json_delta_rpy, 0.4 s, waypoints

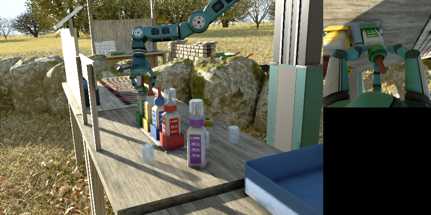R 550 -242 970, -14 -25 -96, -48 -83 28, 55, tips 0 -36 152, 31 18 152, -31 18 152. Base. Camera 967 1092 1250, -34 -90 -26, -93 37 -5

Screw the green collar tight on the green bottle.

{"arm": {"position": {"x": -0.1, "y": -0.8, "z": 0.8}, "rotation": {"roll": 0.4, "pitch": 0.4, "yaw": 53.9}, "grip": 0.39, "thumb": {"thumb_x": 0.0, "thumb_y": -0.6, "thumb_z": 1.0}, "index": {"index_x": 0.8, "index_y": 0.3, "index_z": 0.4}, "middle": {"middle_x": -1.7, "middle_y": 0.8, "middle_z": 1.0}}}
